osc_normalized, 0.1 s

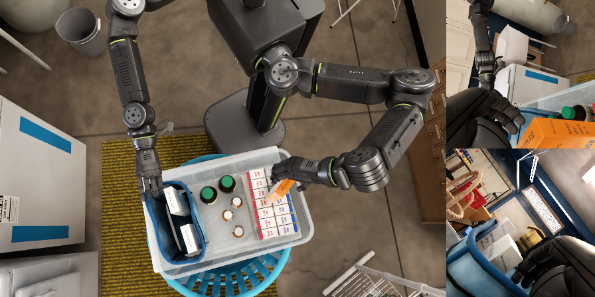R 515 284 1265, 33 52 -79, 11 81 58, 37, tips 16 9 105, 18 56 105, 3 61 105, -11 66 102, -29 100 76. L 217 456 1367, 39 19 -90, -44 90 0, 49, tips 13 -9 105, 17 -72 106, 4 -69 105, -10 -69 102, -23 -70 92. Camera 400 470 2136, -11 -21 -97, -86 50 -1

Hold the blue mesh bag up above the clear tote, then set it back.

[0.000, -0.001, -0.042, -0.010, -0.001, 0.000, 0.09, 0.000, 0.000, 0.000, 0.000, 0.000, 0.000, 0.000, 0.000, 0.000, 0.000, 0.000, 0.000, 0.000, 0.000, 0.000, 0.000, -0.002, -0.032, 0.000, 0.000, 0.000, -0.02, 0.000, -0.009, 0.000, 0.000, 0.009, 0.000, 0.000, 0.010, 0.000, 0.000, 0.010, 0.000, 0.000, 0.014, 0.000]
